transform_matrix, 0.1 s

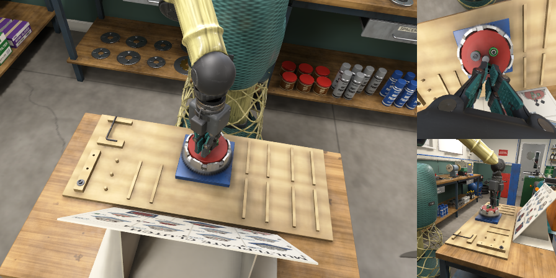R 691 34 125, 0 0 -100, 40 92 0, 8. Camera 1171 104 752, -62 -8 -78, -23 97 8
matrix: -0.917 0.399 0.001 0.691 0.399 0.917 0.003 0.034 0.000 0.003 -1.000 0.125; gripper: 0.008

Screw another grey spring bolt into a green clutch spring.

matrix: -0.623 0.783 0.000 0.687 0.783 0.622 -0.014 0.031 -0.011 -0.009 -1.000 0.126; gripper: 0.000
